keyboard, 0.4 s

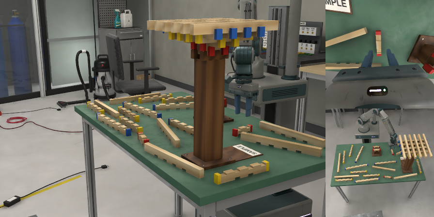R 311 425 1513, 2 100 1, -65 1 76, 40. Base. Camera 1293, 0 26 97, 100 1 0

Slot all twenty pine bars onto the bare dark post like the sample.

> d1 f8 s4 k1 e2 j1
